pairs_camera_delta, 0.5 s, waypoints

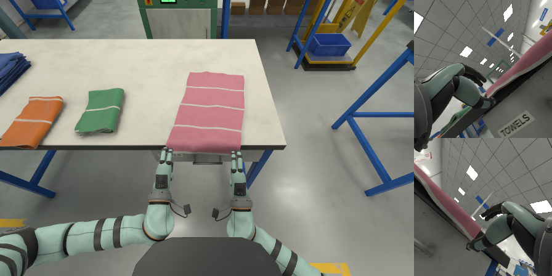R 89 81 572, 0 -58 82, 0 -82 -58, 64, tips 12 1 105, 18 78 106, 3 78 106. L -120 65 564, 0 -46 89, 0 89 46, 40, tips 13 -13 104, 18 -66 105, 3 -65 105. Base. Head 0 46. Camera 1307, 0 -56 -83

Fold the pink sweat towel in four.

R: position x=+0 y=-9 z=+11 rotation rx=+15.4 ry=+0.0 rz=+0.0 grip=+1 thumb thumb_x=+0 thumb_y=+0 thumb_z=+0 index index_x=+0 index_y=+0 index_z=+0 middle middle_x=+0 middle_y=+0 middle_z=+0 | L: position x=-1 y=-13 z=+13 rotation rx=+9.0 ry=+0.0 rz=+0.0 grip=+1 thumb thumb_x=+0 thumb_y=+0 thumb_z=+0 index index_x=+0 index_y=+0 index_z=+0 middle middle_x=+0 middle_y=+0 middle_z=+0 | base forward=+0 left=+0 turn_left=+0.0 | head pan=+0.0 tilt=-0.1
